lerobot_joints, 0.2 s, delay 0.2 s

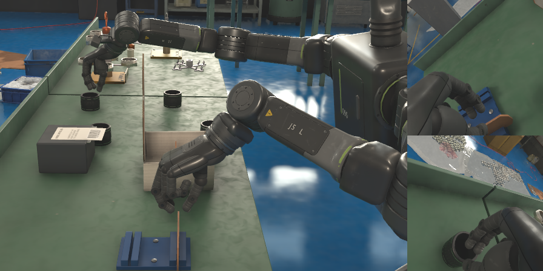R joints 94 42 -70 50 -133 72 -132, 712 -482 76, 5 -4 -100, 77 -64 7, 13, tips 15 33 125, 24 61 125, 7 61 125, -10 40 66, -21 39 59. L joints 97 68 -79 124 60 -73 56, 503 262 83, 8 1 -100, -100 5 -8, 13, tips 15 -33 124, 24 -61 125, 7 -61 125, -10 -40 66, -21 -39 60. Torso joints 181. Base. Camera 552 1104 548, -10 -92 -37, -100 9 3
{"right_j1.pos": 94.4, "right_j2.pos": 42.5, "right_j3.pos": -70.1, "right_j4.pos": 50.4, "right_j5.pos": -133.2, "right_j6.pos": 71.6, "right_j7.pos": -132.1, "right_grip.pos": 13, "right_thumb_x.pos": 14.9, "right_thumb_y.pos": 33.2, "right_thumb_z.pos": 124.6, "right_index_x.pos": 23.9, "right_index_y.pos": 60.8, "right_index_z.pos": 125.3, "right_middle_x.pos": 6.5, "right_middle_y.pos": 61.0, "right_middle_z.pos": 125.0, "right_ring_x.pos": -9.6, "right_ring_y.pos": 40.0, "right_ring_z.pos": 65.7, "right_little_x.pos": -21.4, "right_little_y.pos": 39.2, "right_little_z.pos": 59.4, "left_j1.pos": 97.1, "left_j2.pos": 67.8, "left_j3.pos": -79.3, "left_j4.pos": 124.0, "left_j5.pos": 59.8, "left_j6.pos": -73.3, "left_j7.pos": 55.8, "left_grip.pos": 13, "left_thumb_x.pos": 15.3, "left_thumb_y.pos": -33.1, "left_thumb_z.pos": 124.1, "left_index_x.pos": 23.9, "left_index_y.pos": -61.1, "left_index_z.pos": 125.2, "left_middle_x.pos": 6.7, "left_middle_y.pos": -60.9, "left_middle_z.pos": 125.3, "left_ring_x.pos": -9.7, "left_ring_y.pos": -40.0, "left_ring_z.pos": 66.0, "left_little_x.pos": -20.9, "left_little_y.pos": -39.1, "left_little_z.pos": 59.8, "t1.pos": 180.9, "forward.pos": 0.0, "left.pos": 0.0, "turn_left.pos": 0.0}

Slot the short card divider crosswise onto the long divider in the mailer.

{"right_j1.pos": 94.2, "right_j2.pos": 42.3, "right_j3.pos": -70.1, "right_j4.pos": 50.0, "right_j5.pos": -133.2, "right_j6.pos": 71.3, "right_j7.pos": -132.1, "right_grip.pos": 13, "right_thumb_x.pos": 15.4, "right_thumb_y.pos": 33.7, "right_thumb_z.pos": 124.3, "right_index_x.pos": 23.9, "right_index_y.pos": 60.8, "right_index_z.pos": 125.3, "right_middle_x.pos": 6.5, "right_middle_y.pos": 61.1, "right_middle_z.pos": 125.0, "right_ring_x.pos": -9.8, "right_ring_y.pos": 40.0, "right_ring_z.pos": 66.2, "right_little_x.pos": -21.2, "right_little_y.pos": 39.1, "right_little_z.pos": 59.8, "left_j1.pos": 95.3, "left_j2.pos": 72.3, "left_j3.pos": -78.5, "left_j4.pos": 121.3, "left_j5.pos": 62.6, "left_j6.pos": -69.2, "left_j7.pos": 49.7, "left_grip.pos": 14, "left_thumb_x.pos": 15.4, "left_thumb_y.pos": -32.9, "left_thumb_z.pos": 124.1, "left_index_x.pos": 23.9, "left_index_y.pos": -61.1, "left_index_z.pos": 125.1, "left_middle_x.pos": 6.0, "left_middle_y.pos": -60.6, "left_middle_z.pos": 124.6, "left_ring_x.pos": -9.7, "left_ring_y.pos": -40.0, "left_ring_z.pos": 66.1, "left_little_x.pos": -21.1, "left_little_y.pos": -39.3, "left_little_z.pos": 59.1, "t1.pos": 182.8, "forward.pos": 0.0, "left.pos": 0.1, "turn_left.pos": 0.0}
